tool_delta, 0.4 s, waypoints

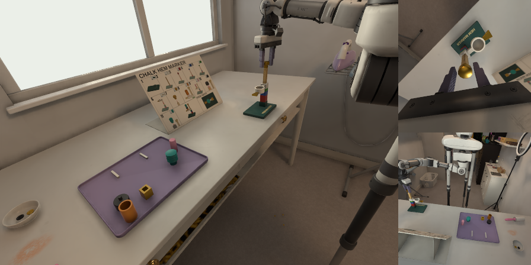R 288 209 895, 0 100 0, -92 0 -39, 40. Base. Camera 436, -6 52 85, 99 11 0

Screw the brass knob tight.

R500500500501500493484 B500500500
